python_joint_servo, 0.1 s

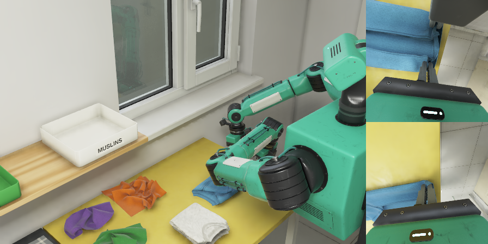R joints 88 32 -118 79 100 -69 -143, 624 -234 800, -17 -2 -99, 11 -99 0, 4. L joints 60 -17 -85 65 47 -88 86, 520 -243 799, 18 2 -98, 10 -100 0, 4. Torso joints 650. Base. Camera -443 1051 1907, 65 -58 -49, -67 -75 0
right.servo_j([1.529, 0.563, -2.059, 1.381, 1.749, -1.197, -2.489])
right.gripper.move(0.004)
left.servo_j([1.042, -0.289, -1.487, 1.126, 0.825, -1.542, 1.498])
left.gripper.move(0.004)
torso.move(0.650)
base.move(0.000, 0.000, 0.000)

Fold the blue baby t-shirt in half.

right.servo_j([1.550, 0.563, -2.059, 1.403, 1.743, -1.216, -2.465])
left.servo_j([1.055, -0.269, -1.479, 1.172, 0.834, -1.551, 1.514])
